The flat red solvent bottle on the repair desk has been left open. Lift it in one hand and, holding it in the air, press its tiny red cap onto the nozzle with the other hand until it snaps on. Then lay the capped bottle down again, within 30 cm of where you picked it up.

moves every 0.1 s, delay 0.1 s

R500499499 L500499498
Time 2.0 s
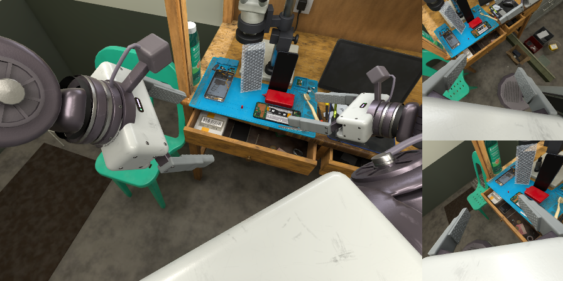C557 R550603341438550560572506569104e617510285 L489573305554573541539521410104e391508269

R500501499 L500501498
R500506498e500507501 L500506499e500507501
R499513498e500515500 L499514499e500515500
R499520499e500522500 L499521499e500523500
R499525499e501527502 L499525499e500527502
R500528499e502529503 L500528498e500528503
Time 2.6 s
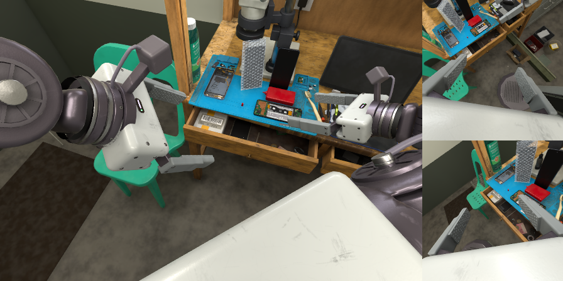C557 R550603341438550560572507569104e617511285 L489573305554573541539521410104e391508269

R500527498e502529502 L500527498e500527503
R500525499e501526501 L500525498e500525502
R500523498e500524501 L499523498e500524501
R500521499e499522501 L499521498e500523500
R499521498e499522500 L499521499e500523500
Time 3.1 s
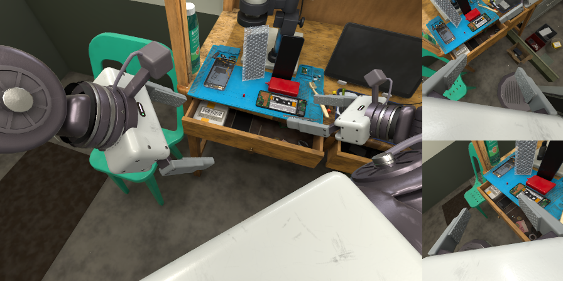C557 R550605341438550560572507569104e617513286 L489575305554573541539521410104e391510270

R499521499e499522500 L500521499e500523500
R499522499e500524500 L500523499e500524501
R500523499e500524500 L500523498e500524501
R500523499e500525500 L500524498e500525501
R500523498e500524500 L500523499e500525500
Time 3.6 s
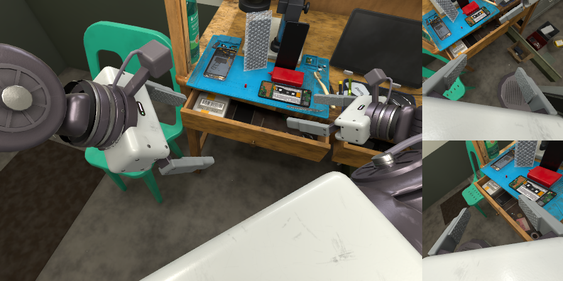C557 R550604341438550560572507569104e617513285 L489575305554573541539521410104e391510270

R500520499e499522499 L499521499e500523499
R500515499e497516498 L499515499e500519497
R499508499e498509498 L499508498e500511497
hold
hold
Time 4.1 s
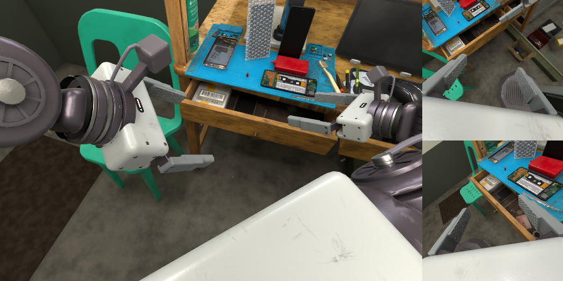C557 R550602341438550560572507569104e616510285 L489573305554573541539521410104e391508269

L500500499
R500500499
hold
R500499500500500500462 L500501500500500500460
R501500503500499500500 L502503505501499499460
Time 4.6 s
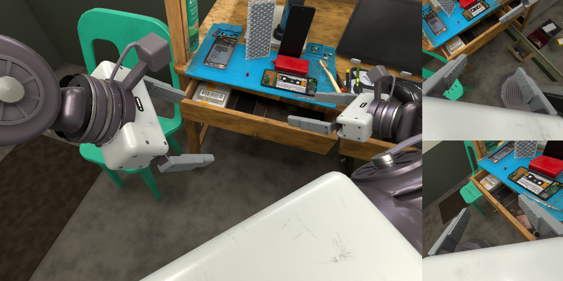C557 R550602341438550560572507569104e617510285 L489573305554573541539521410104e391508269

R504500508501497500500 L505506512501497498460
R506502516501495500500 L510511523501496496460
R509502524501494499500 L514515532501494495460
R511502531501492499500 L517519542502493493460
R513502534501491499500 L519521547502491492460
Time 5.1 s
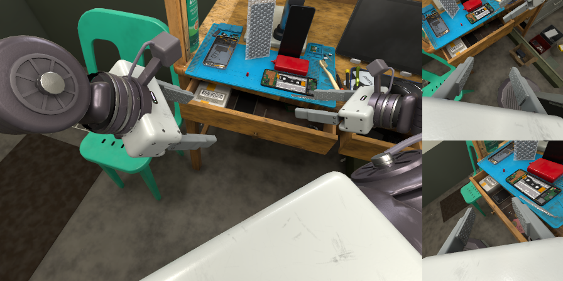C557 R552603347435550557568506573073e616511287 L493577313555571544544520413071e394514275

R513503535501491499500 L520523550502491491460e516540528
R514503536501491499500 L521523550502490491466e518540526
R514502536502491499500 L520523550503490492500
R514502536502490499500 L520523550503490492500
R514503535501491499500 L520522550503491492500
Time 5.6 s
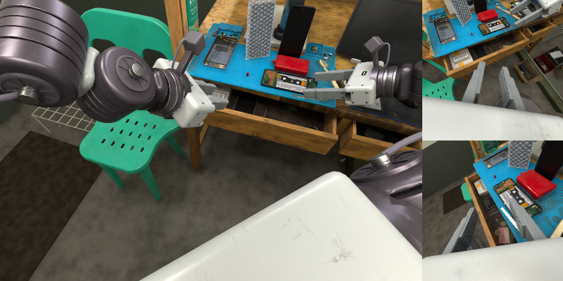C557 R559605366426550546555503584066e617519294 L503589339556561555560515422022e404536290

R514503535501491499500 L519522550502491491500
R514502535502491499500 L519522550503491491500
R514502535502491500500 L520522551503490491500
R513502535502491499500 L520522551503490492500
R512503532501492499500 L519521549502490492500
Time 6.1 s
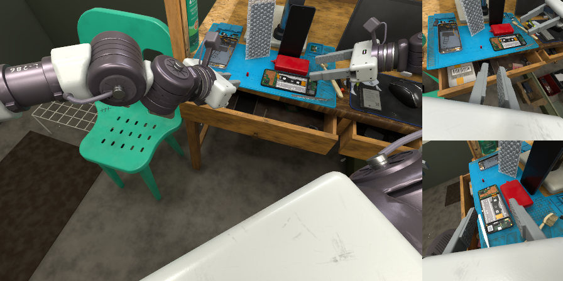C557 R566607383420549535541502591066e617533303 L513600364555552565573509432019e416555296

R510502526501493499500 L517519546502491492500
R508501519501495500500 L515517541503492492500
R505499512501497500500 L512513533503494494500
R503499506 L509510525502495495500
R502498502501499499500 L506505516
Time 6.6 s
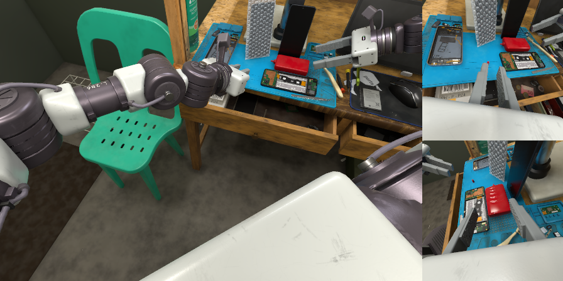C557 R570608393418549528532500595066e615543309 L520609382552545573581502441019e427565298

R501498500 L504503509501498498500
R500498499
R500499498500500500500 L500500502
hold
hold
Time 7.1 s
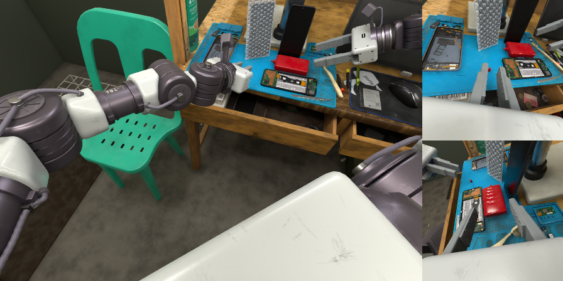C557 R571608395418550527531500595066e614545311 L522611387551542575583500444019e432568299

L500499498
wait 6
L500498498
hold
L499498498
L499498498
hold
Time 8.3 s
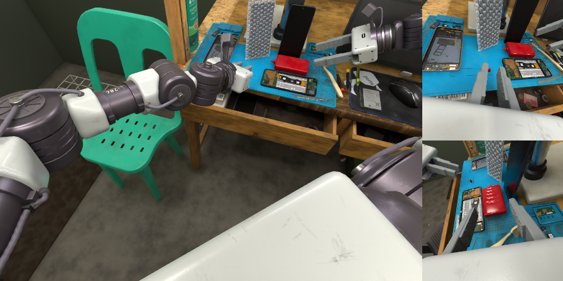C557 R571608396418550527531500595066e614545311 L522611387551542575583500444019e432568299

hold
R497501496 L501502501
R495504497 L502505503500499500500
R491509498 L504510506
R489512498 L506513509
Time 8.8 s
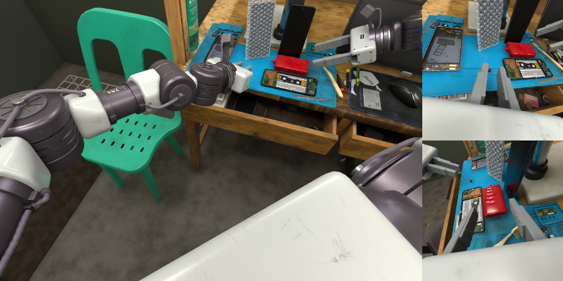C557 R570609396418550527531500595066e614547312 L523612388550542575583500444019e435569299

R487515499 L508516510
R486514499500500500500 L508516511
R488512499 L507513509
R490508498 L505508508
R493503498500500500500 L503505504
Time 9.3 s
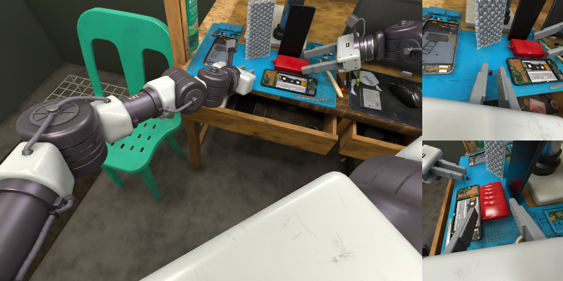C557 R564617397417550526531500595066e611549315 L526619393550543575583500444019e443573299

R495500497 L502502502
hold
R499498497
hold
hold
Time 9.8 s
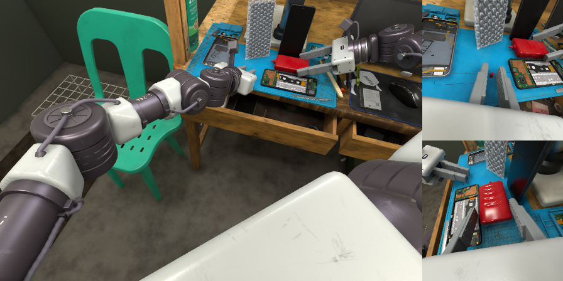C557 R562618397417550526531500595066e610549316 L527621395550542575583500445019e445574299

L500499498500500499500
hold
hold
hold
R499497496500500500490 L499498499500500500481
hold
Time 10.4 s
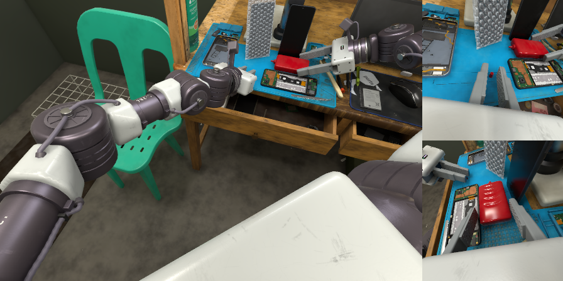C557 R562618397417550526531500595066e610549316 L527621395551542575583499445019e445574299

hold
R500497497 L500499498
R500497497500500500494
hold
hold
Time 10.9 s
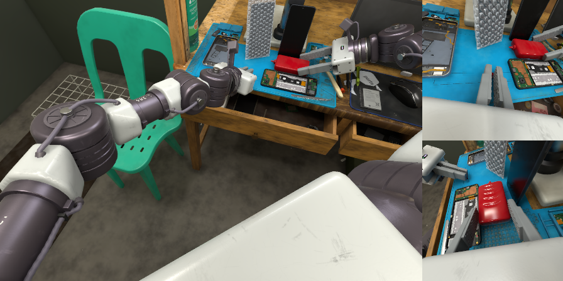C557 R562618397417550526531500595059e610549316 L527620395550542575583499445007e445574299

hold
hold
hold
hold
R499495496 L499495498
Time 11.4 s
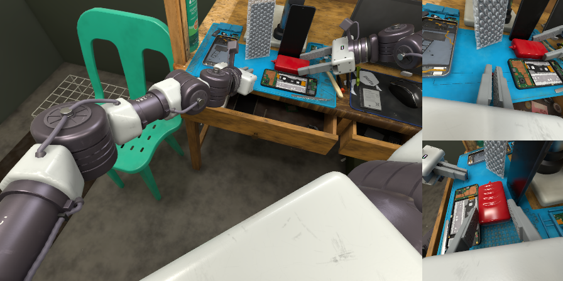C557 R562618397417550526531500595059e610549316 L527620395550542575583499445006e445574299

R499492496 L499491497
R499487495 L498484495499499498500
R498484494 L497481493498499495500
R497483492501500501500 L497481492497499493500
R497484492501501502500 L498483492497499492500
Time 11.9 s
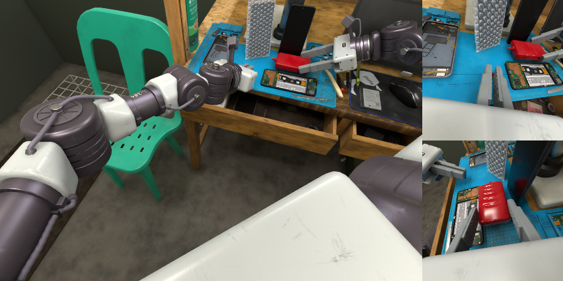C557 R562614397417550526531500595059e612547313 L526615393551542575584495445006e441572299

R498486492500501503500e508519488 L498484493497499492500
R492486489500500504500e506534489 L498484492496498491500
R486484482500498507500e503542489 L498483491494498488500
R484482475499498509500 L498481489493498485500
R484480472499498511500 L498479487492497482500
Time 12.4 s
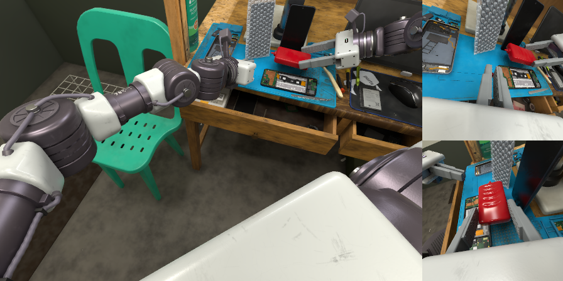C557 R559609394415545527531501595059e615558309 L526609390555539574583481448006e436572299

R483480471500499512500 L498477486492497481500
R482480472500499513500 L498477486492497481500
R482480472500499514500 L497476486492497480500
R482480474500499513500 L497477486491496480500
R482481474500499513500 L497476487491496481500
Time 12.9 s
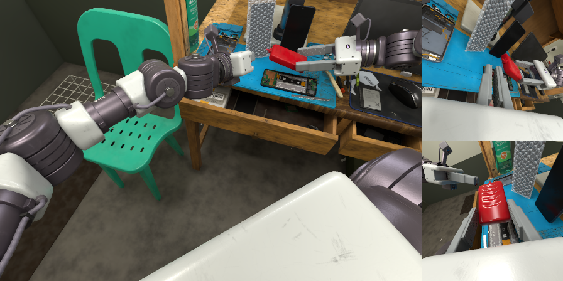C557 R551600381407526525528508596059e616579297 L525598384563530572574447458006e427578295

R483481476500499512500 L498476487491497481500e491509494
R486484478500500511500 L497476487492497481500
R488486483500500509500 L497477487492497481500
R491490486500500507500 L497479488493497482500
R494493491500499505500 L497482490494497485500
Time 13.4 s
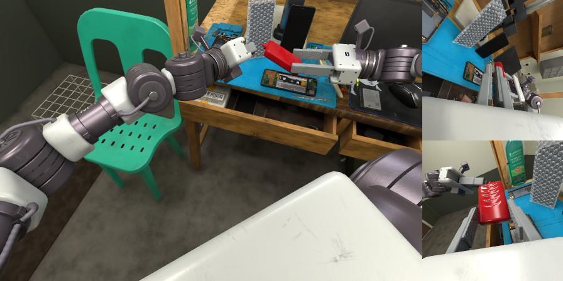C557 R544593372404510525526513596059e614590290 L524588379566521572557423471006e423582293

R496495494 L498485492495498488500
R498496496500500502500 L499488494496499492500
R498497496 L498492496498499494500
R499498497500500501500 L499495496499499496500
R499498497 L499497497
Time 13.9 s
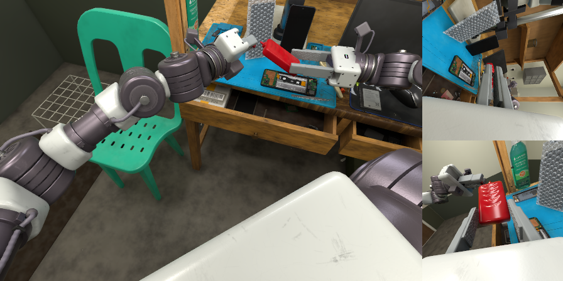C557 R543591369403505525525515596059e613594288 L523582376567515572542412479006e422586290

R499498498
hold
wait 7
R499498498
R499498497
hold
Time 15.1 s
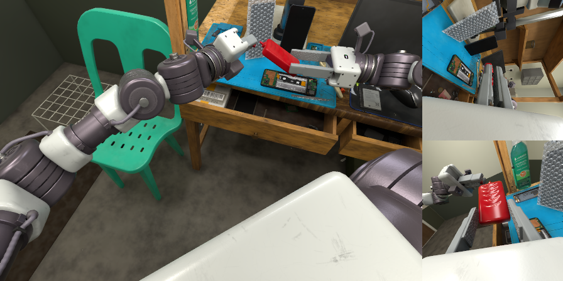C557 R542591369403505525525515596059e613594287 L523581376567514573541411480006e422587290

hold
hold
L500499501
L501498503
L503498507
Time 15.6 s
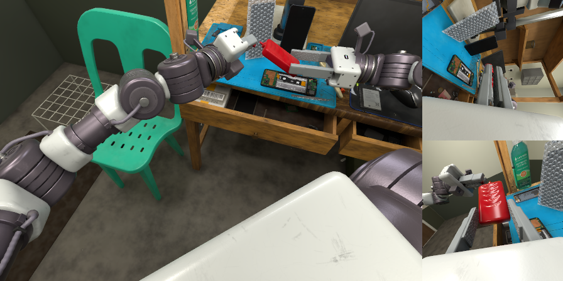C557 R542591369403505525525515596059e613594287 L523581376567514573541411480006e422587290

L504499510
L505499510
L504499508
L503499504
hold
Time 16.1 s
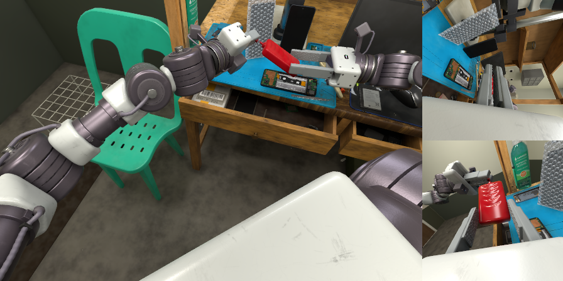C557 R542591369403505525525515596059e613594287 L525581381567514573541411480006e426585292

L501499499
L500499499
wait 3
L500499498
L501500498
L503501498
L504501497
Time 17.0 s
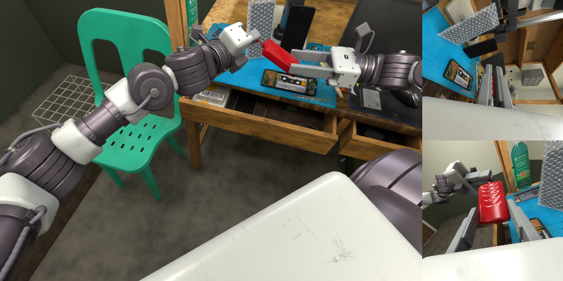C557 R542591369403505525525515596059e613594287 L526582381567514573541411480006e427586292

L504501497
L504501496
L504502497
L504501497
L503501498
